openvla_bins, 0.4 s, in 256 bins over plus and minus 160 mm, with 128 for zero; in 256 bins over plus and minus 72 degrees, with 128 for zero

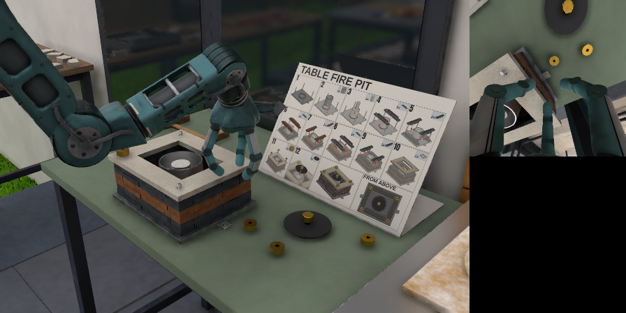R 1 22 1005, 1 90 44, -28 42 -86, 47, tips 0 -32 152, 28 16 153, -27 16 152. Base. Camera 603, -2 -90 -44

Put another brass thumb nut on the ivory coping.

148 178 145 128 129 128 81 128 128 128 128 128 128 128 128 128 128 128 128
